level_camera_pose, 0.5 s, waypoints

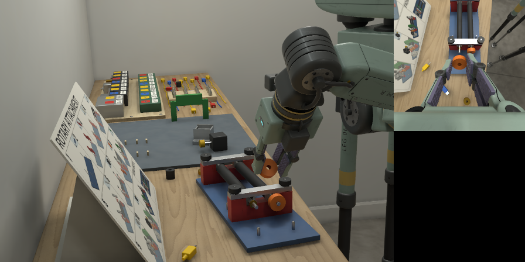R 109 321 868, -16 80 58, 97 0 26, 30. Base. Camera 483, -1 29 96, 100 5 0
R527580467484580558597500526030 B500500500

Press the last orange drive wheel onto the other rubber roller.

R527588469482569570597499525021
